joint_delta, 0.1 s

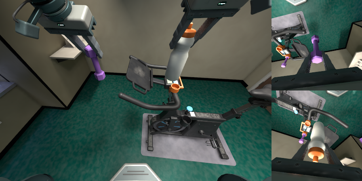R joints 124 44 -79 124 103 -96 74, 510 -174 1357, 47 8 -88, -16 99 0, 63. L joints 113 42 -69 128 -83 101 -102, 509 162 1319, 48 -8 -87, 16 99 0, 40. Torso joints 781. Base. Head 0 47. Camera 137 -4 1506, 68 0 -73, 0 -100 0

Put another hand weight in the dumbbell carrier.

R502496500499501499503490 L500504502501502500498490 B493448464
